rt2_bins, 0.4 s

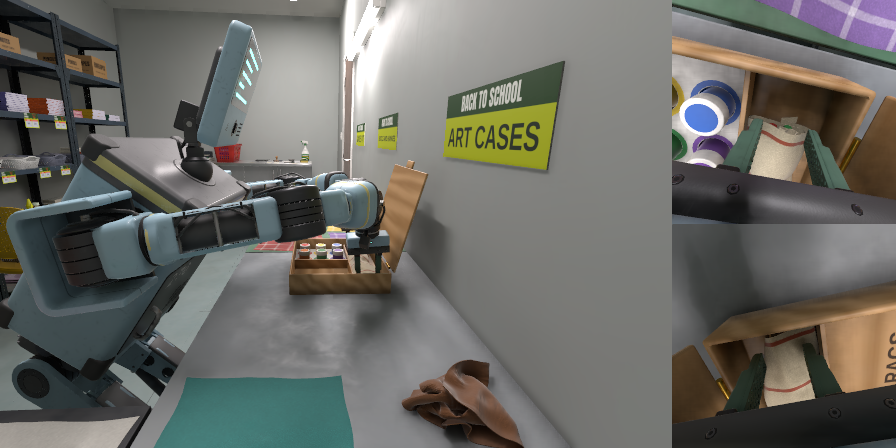R 561 119 36, 6 10 -99, -99 -10 -7, 42. L 540 343 35, 6 -5 -100, 99 10 5, 47. Base. Camera 495 -791 398, -3 97 -23, 100 3 2

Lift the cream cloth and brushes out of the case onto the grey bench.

0 128 127 120 128 128 128 157 128 128 121 128 128 128 145 128 128 128
